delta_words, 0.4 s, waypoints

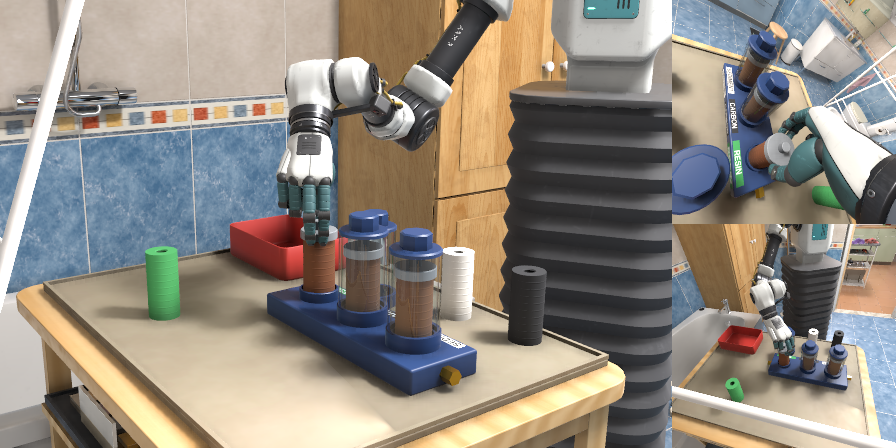R -24 298 1106, 0 100 0, -5 0 -100, 47, tips 15 15 124, 24 77 125, 6 76 125, -10 40 65, -21 39 59. Base. Camera 1244, 0 25 97, 100 0 0

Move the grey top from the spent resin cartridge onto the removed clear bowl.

R up 16 close 17t504540488i498479496m499480494r500500495l501501496 B500500500
